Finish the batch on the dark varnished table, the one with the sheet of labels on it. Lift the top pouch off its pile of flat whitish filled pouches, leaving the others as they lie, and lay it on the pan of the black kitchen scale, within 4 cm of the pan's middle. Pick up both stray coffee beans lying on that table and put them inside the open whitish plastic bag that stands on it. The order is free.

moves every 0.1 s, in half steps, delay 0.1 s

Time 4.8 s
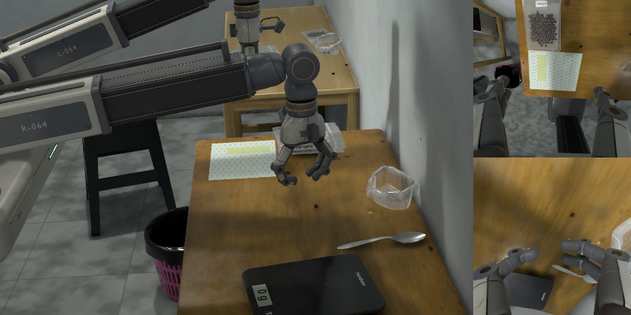C526 R526670567502600500592498539027t500475630i512519631m488519631e499611563 L500641644500600500501500400126t500575645i512426647m488426647e476588641

R525538559500532500500t500504499i500498499m500498499
R520548549500528500500t500501500i500499500m500499500
R511540529502518498500t500502499i500498499m500498499
R503526510502510498500t500503500i500501500m500501500
R500518502t500502500i500499500m500499500
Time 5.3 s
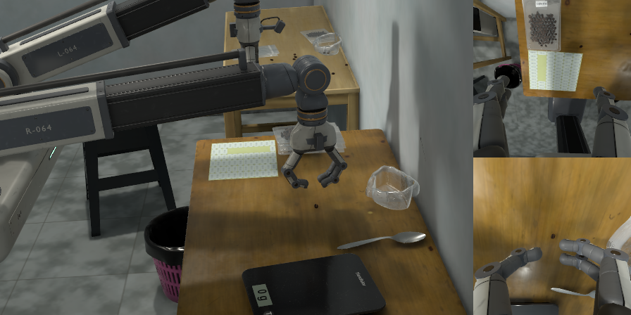C526 R530681576502600500598498521022t500479629i512518630m488518630e504620572 L500641644500600500501500400126t500575645i512426647m488426647e476588641

R500518502500502500500t500502500i500501500m500501500
R500518502t500501500
R500514502
R498512502
R498512502
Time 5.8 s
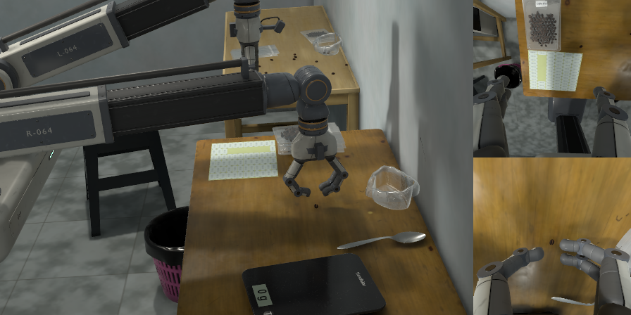C526 R531685577502600500598498521021t500480629i512519630m488519630e504624573 L500642644500600500501500400126t500575645i512426647m488426647e476588641

R500512502
R500510502
R500506500
R500504500
R500504500
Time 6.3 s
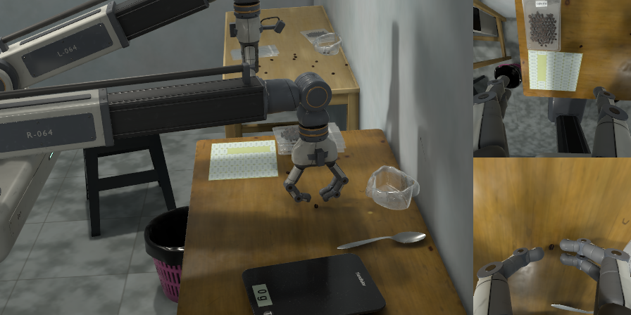C526 R531689577502600500598498521021t500480629i512519630m488519630e505627573 L500641644500600500501500400126t500575645i512426647m488426647e476588641

R498504500
R498504500
R498502502
R498502502
R498500500
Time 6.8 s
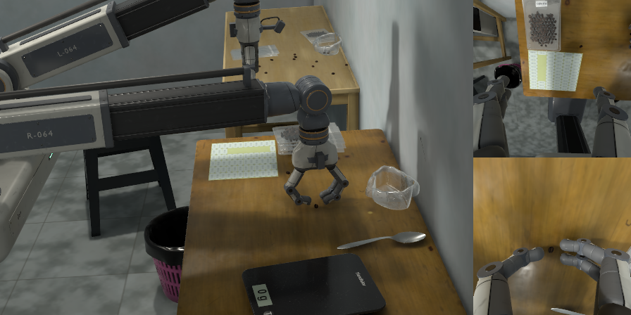C526 R531690578502600500598498521021t500480629i512519630m488519630e505629574 L500642644500600500501500400126t500575645i512426647m488426647e476588641

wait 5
R498494500
hold
hold
hold
R496500496500504500500
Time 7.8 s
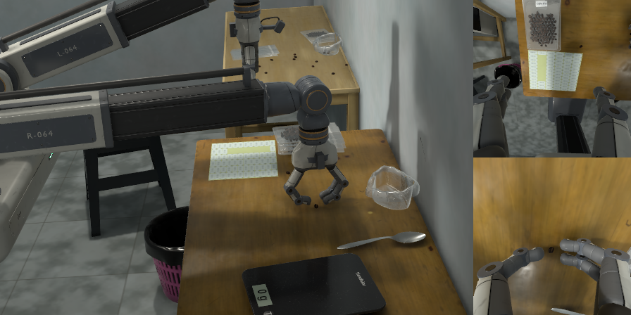C526 R531690578502600500598498521021t500480629i512519630m488519630e505628574 L500642644500600500501500400126t500575645i512426647m488426647e476588641

R496504494500508500500
R496508494502508500500
R498514496502506500500
R498516498
R498514500
